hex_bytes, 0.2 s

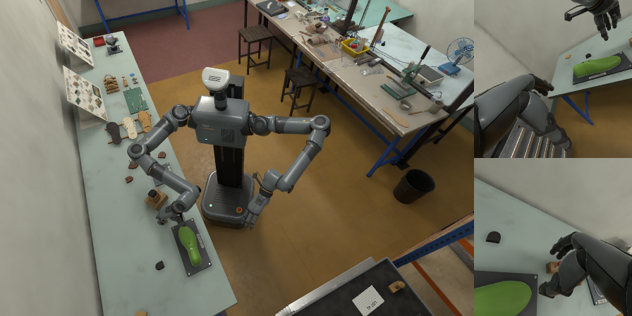R -332 1217 488, 0 100 1, -100 0 2, 66, tips 17 6 124, 27 87 125, 6 88 125, -13 40 67. L 71 1154 496, -10 98 -14, 56 17 81, 96, tips 17 13 122, 29 -106 123, 6 -107 125, -18 -107 121. Base. Camera 2168, 0 81 59, 100 0 0

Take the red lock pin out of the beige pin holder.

68099F83380E80A9C9500800800800800800800800800800800800800800800800800800800000800800800800800800800800800800800800800800800
